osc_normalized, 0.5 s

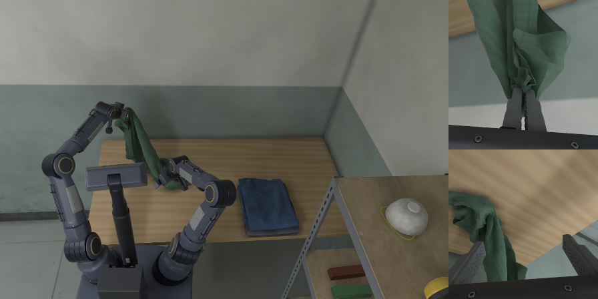R 416 -91 269, 35 33 -88, -69 72 -1, 100. L 693 117 441, 75 -21 -63, 33 94 8, 4. Base. Camera -730 -224 1603, 71 -8 -70, -3 -100 8

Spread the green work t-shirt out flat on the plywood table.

[-0.058, -0.157, 0.335, 0.242, -0.249, -0.016, -0.81, -0.188, -0.138, 0.555, -0.186, -0.239, 0.205, 1.00, 0.000, 0.000, 0.000]
